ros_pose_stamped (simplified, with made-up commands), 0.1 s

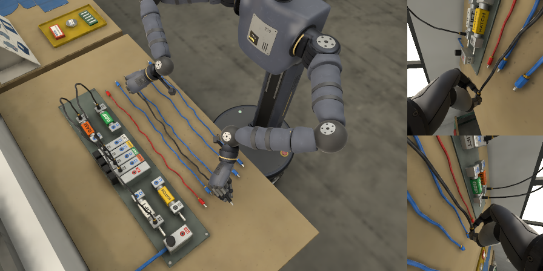R 547 -288 69, -3 -67 -74, 100 2 -6, 1, tips 15 35 124, 16 58 126, 7 45 64, -10 42 57, -22 42 51. L 560 337 69, 0 66 -75, -100 6 5, 2, tips 15 -34 124, 16 -57 125, 7 -45 63, -10 -43 57, -22 -42 51. Base. Camera 906 605 1155, -35 -40 -85, -78 63 2
right_pose: {position: {x: 0.5470, y: -0.2884, z: 0.0694}, orientation: {x: 0.646, y: 0.674, z: -0.268, w: 0.237}}
right_gripper: {position: 0.0013}
right_thumb: {thumb_x: 0.0147, thumb_y: 0.0352, thumb_z: 0.1243}
right_index: {index_x: 0.0157, index_y: 0.0577, index_z: 0.1261}
right_middle: {middle_x: 0.0067, middle_y: 0.0452, middle_z: 0.0635}
right_ring: {ring_x: -0.0101, ring_y: 0.0421, ring_z: 0.0566}
right_little: {little_x: -0.0217, little_y: 0.0420, little_z: 0.0513}
left_pose: {position: {x: 0.5605, y: 0.3373, z: 0.0687}, orientation: {x: -0.636, y: 0.686, z: 0.260, w: 0.240}}
left_gripper: {position: 0.0017}
left_thumb: {thumb_x: 0.0150, thumb_y: -0.0342, thumb_z: 0.1242}
left_index: {index_x: 0.0159, index_y: -0.0569, index_z: 0.1254}
left_middle: {middle_x: 0.0067, middle_y: -0.0451, middle_z: 0.0635}
left_ring: {ring_x: -0.0098, ring_y: -0.0428, ring_z: 0.0566}
left_little: {little_x: -0.0219, little_y: -0.0416, little_z: 0.0514}
base: {forward: 0.0000, left: 0.0000, turn_left: 0.000}

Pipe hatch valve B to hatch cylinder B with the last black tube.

right_pose: {position: {x: 0.5471, y: -0.2779, z: 0.0901}, orientation: {x: 0.664, y: 0.683, z: -0.260, w: 0.157}}
right_gripper: {position: 0.0002}
right_thumb: {thumb_x: 0.0165, thumb_y: 0.0495, thumb_z: 0.1195}
right_index: {index_x: 0.0179, index_y: 0.0427, index_z: 0.1208}
right_middle: {middle_x: 0.0067, middle_y: 0.0452, middle_z: 0.0634}
right_ring: {ring_x: -0.0105, ring_y: 0.0416, ring_z: 0.0573}
right_little: {little_x: -0.0210, little_y: 0.0417, little_z: 0.0514}
left_pose: {position: {x: 0.5601, y: 0.3350, z: 0.0893}, orientation: {x: -0.654, y: 0.696, z: 0.254, w: 0.157}}
left_gripper: {position: 0.0000}
left_thumb: {thumb_x: 0.0167, thumb_y: -0.0467, thumb_z: 0.1204}
left_index: {index_x: 0.0179, index_y: -0.0443, index_z: 0.1214}
left_middle: {middle_x: 0.0067, middle_y: -0.0451, middle_z: 0.0632}
left_ring: {ring_x: -0.0099, ring_y: -0.0424, ring_z: 0.0568}
left_little: {little_x: -0.0214, little_y: -0.0410, little_z: 0.0521}
